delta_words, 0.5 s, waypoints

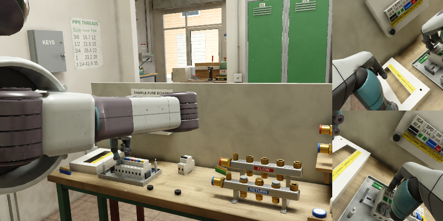R -222 463 1316, -1 100 2, 51 -1 86, 21, tips 21 33 153, 22 92 154, 9 56 79. L -412 401 1408, 0 100 1, -63 0 -77, 47, tips 21 -11 154, 21 -104 155, 8 -54 93. Base. Camera 1421, -1 19 98, 100 5 0

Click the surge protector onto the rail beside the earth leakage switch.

R up 3 near 1 tipnear 1 close 15t502522494i503477495m500500500 L right 1 down 1 away 3 tipaway 0 close 1t500500500i500500500m500500500 B500500500
